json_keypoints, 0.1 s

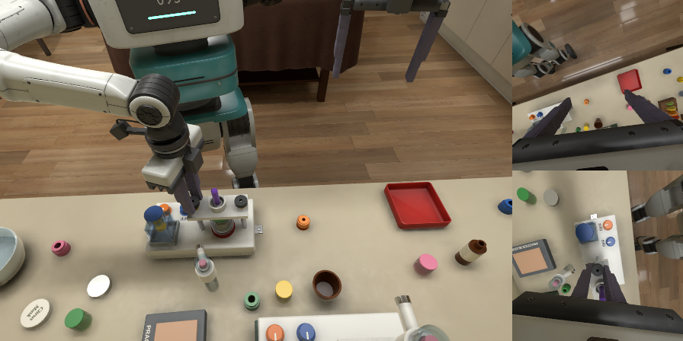R 445 -41 164, 0 0 -100, -85 53 0, 26. L 378 361 362, 0 0 -100, 40 92 0, 128. Base. Camera 819 29 663, -64 13 -76, 24 97 -4
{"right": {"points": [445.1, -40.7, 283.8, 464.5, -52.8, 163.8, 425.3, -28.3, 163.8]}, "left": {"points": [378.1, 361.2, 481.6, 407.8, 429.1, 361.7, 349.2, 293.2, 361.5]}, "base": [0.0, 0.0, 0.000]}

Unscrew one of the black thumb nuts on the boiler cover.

{"right": {"points": [446.1, -40.8, 283.5, 470.6, -56.1, 163.5, 421.2, -25.2, 163.6]}, "left": {"points": [378.3, 361.2, 481.4, 408.0, 429.2, 361.5, 349.4, 293.3, 361.3]}, "base": [-0.2, 0.0, 0.000]}
